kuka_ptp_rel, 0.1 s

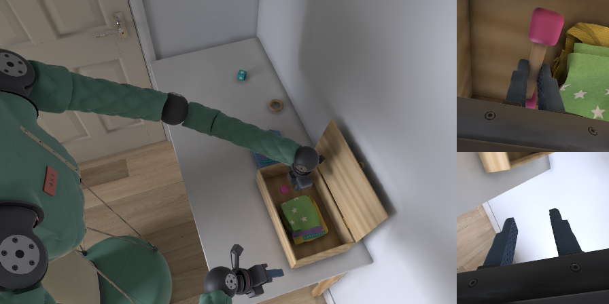R joints 37 72 -69 131 7 -59 -10, 642 -345 1027, 77 1 -64, 64 0 77, 40. L joints 48 10 -56 66 42 -90 43, 875 -24 859, 0 0 -100, 0 -100 0, 13. Torso joints 892. Base. Camera 451 -537 2155, 14 49 -86, 96 -29 -1

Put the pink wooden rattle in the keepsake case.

L: PTP_REL {A1 -0.22, A2 -0.07, A3 -0.06, A4 -0.37, A5 -0.16, A6 0.44, A7 -0.16}
L: GRIP(9.5)
